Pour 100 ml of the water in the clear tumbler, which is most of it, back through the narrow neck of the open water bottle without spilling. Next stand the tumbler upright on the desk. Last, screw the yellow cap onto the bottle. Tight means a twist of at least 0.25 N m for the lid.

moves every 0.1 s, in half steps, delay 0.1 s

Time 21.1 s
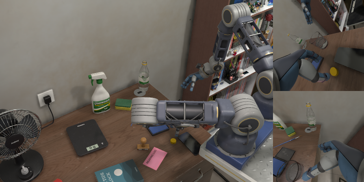C540 R579781588451568445466544583081t513490603i518589604m503590605r489590602e619660575 L557797522500600500512500401047t513490604i520431605m505431605r491466556e514698452

R522508465484506463500e495482489
R521506478492508464500e494484487
R520504491500510466500e494486487
R518498502507512468500e495484486
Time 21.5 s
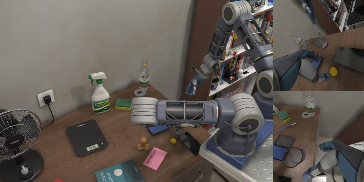C540 R583783580467570437483561577081t513490603i518589604m503590605r489590602e618656573 L557797522500600500512500401047t513490604i520431605m505431605r491466556e514698452

R512492514515514472500e492482486
R506488525522514480500e492484486
R496484532527514486500e492484486
R488480535529514492500e494486487
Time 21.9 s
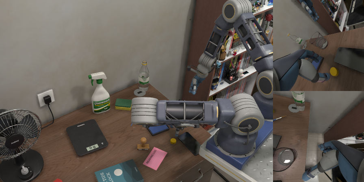C540 R586782584477584450505552585081t513490603i518589604m503590605r489590602e617652570 L557797522500600500512500401047t513490604i520431605m505431605r491466556e514698452

R482474537530512498500e495486489
R478472535528510505500e496488491
R477472530525510507500e496490491
R477474523520508508500e497492492
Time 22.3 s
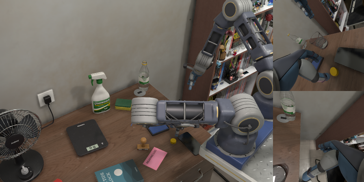C540 R581777593474592471513533593081t513490603i518589604m503590605r489590602e616649567 L557797522500600500512500401047t513490604i520431605m505431605r491466556e514698452

R480478517516506509500e498494494
R486482512512504506500
R493488507
hold
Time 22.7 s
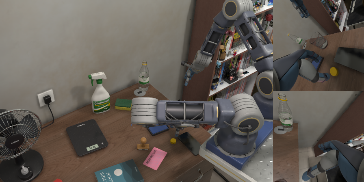C540 R577773597469593482516523596081t513490603i518589604m503590605r489590602e616648566 L557797522500600500512500401047t513490604i520431605m505431605r491466556e514698452

R502498499501500502500
hold
R502500499500500500500
R500500497
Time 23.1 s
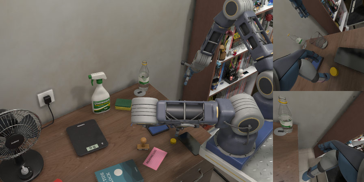C540 R577773597468593483516523596081t513490603i518589604m503590605r489590602e616648566 L557797522500600500512500401047t513490604i520431605m505431605r491466556e514698452

R504504492501498504500
R510510486502498510500
R516520477505496518500 L502498499
R516528467507494527500
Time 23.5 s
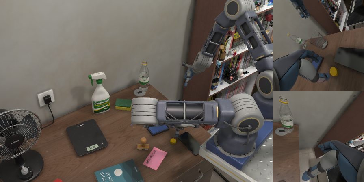C540 R578774595464592484513522597081t513490603i518589604m503590605r489590602e624652573 L557797522500600500512500401047t513490604i520431605m505431605r491466556e514698452

R517530461507494534500
R517530459508494536500
R517532459509494538500
R517534459509492538500
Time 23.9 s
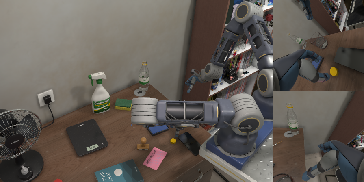C540 R580781587443581487504519598081t513490603i518589604m503590605r489590602e643671586 L557797522500600500512500401047t513490604i520431605m505431605r491466556e514698452

R517534459508492536500
R519534457508494536500
R519534457508494536500
R517534459508492536500
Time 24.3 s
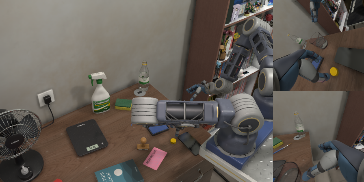C540 R584788578424564488495512599081t513490603i518589604m503590605r489590602e659696591 L557797522500600500512500401047t513490604i520431605m505431605r491466556e514698452

R516534460508492536500
R515534458507492534500 L500500497
R504534461507494531500 L500508497
R489534466507496524500 L500518497
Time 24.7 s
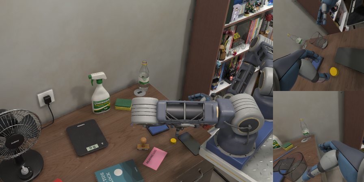C540 R586795570411543487487504599081t513490603i518589604m503590605r489590602e669718587 L557797522500600500512500401047t513490604i520431605m505431605r491466556e514699452

R464534474503496515500 L502532496
R446530482502498506500 L501544494e501546492
R439524486 L499548496500502500500e502548489
R443516489 L499546496
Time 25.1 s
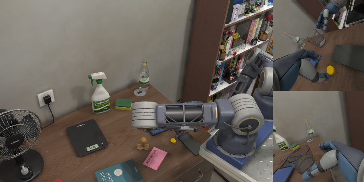C540 R577802565407535486485500599081t513490603i518589604m503590605r489590602e662731585 L557805522500600500511500401047t513490604i520431605m505431605r491466556e514708451

R453508492500500500500 L502540496
R461502493 L502532496
R472498495 L502522499
R483498497 L500514500
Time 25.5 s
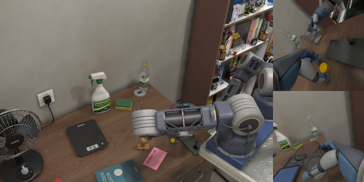C540 R567804563407535486485500599081t513490603i518589604m503590605r489590602e656734584 L557814521500600500511500401047t513490604i520431605m505431605r491466556e515714451

R493498497 L502506499
hold
L502498499
hold
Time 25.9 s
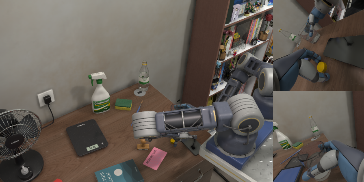C540 R565804563407535486485500599081t513490603i518589604m503590605r489590602e655734584 L557815521500600500511500401047t513490604i520431605m505431605r491466556e515715451

Rt500505501i500495501m500495500r500495500 Lt500495500i500505500m500505500
hold
Rt500504501i500494501m500495500r500495500 Lt500495500i500505500m500505500
Rt500506500i500499500m500495500r500495500 Lt500496500i500505500m500505500
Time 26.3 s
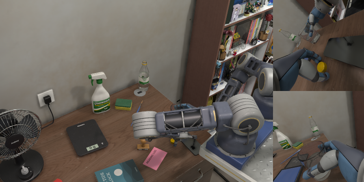C540 R565804563407535486485500599079t513494604i518585605m503585605r490585602e655734584 L557815521500600500511500401039t513487605i520435605m505435605r491466556e515715451

Rt500506500m500495500r500495500 Lt500496500i500505500m500505500
Ri500501500m500495500r500495500 Lt500496500i500505500m500505500
R500498500t500501500i500498500m500499500r500495500 Lt500496500i500505500m500505500
Rt500515502i500490502m500496500 Lt500496500i500505500m500505500
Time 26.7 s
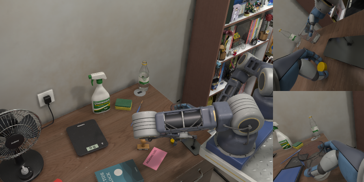C540 R565804563407535486485500599074t513497604i518585605m503582605r490581602e655734584 L557815521500600500511500401031t513483605i520440605m505440605r491466556e515715451

Rt501530500i500481502m500492500r500496500 Lt499500500i500505500m500501500
Rt502542496i499478501m500488500r500495500 Lt500501500i500505500
Rr500494500 Lt500493498i500503499m500504498
Rt503541495i499478501 Lt502478494i499508497m500511496r500500498
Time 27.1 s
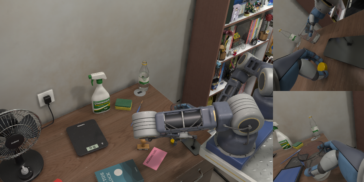C540 R565804563407535486485500599070t512499605i517581606m503581605r489579602e655734584 L557815521500600500511500401028t512484605i520445606m505442606r491466556e515715451

Lt504466488i498513495m499516494
Li498514495r500500497
Rt502540495r501494500 Lt503469488i498515495m499516494
R502492499 L500492500m500517493r500500498
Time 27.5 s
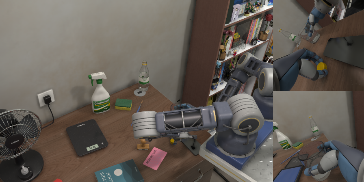C540 R565804563407535486485500599070t513499605i517582606m503581605r489579602e655734584 L557815521500600500511500401023t514479604i520445605m504443605r491466554e515715451

R500484500 L500484500r500500498
R500468503501502502500 L497472500t501473490i498513496m501515494r500500498
R499452508503504500500 L494460502499498498500t501475491i498512496r500500498
R495434521505506497500 L486450505r500499498e496450501
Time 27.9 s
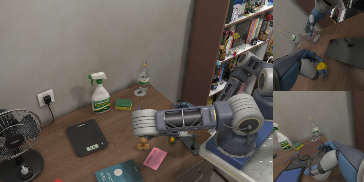C540 R565801564407535487486500599070t513499605i517582606m503581605r489579602e655732585 L557812521500600500511500401022t514479604i520446605m504443605r491466551e515712451

R491424533508510494500 L478444510r500499498
R484420548510512493500 L469440515
R481424560511514492500 L462438519m499514494r500499498
R479430571511516492500 L459438519
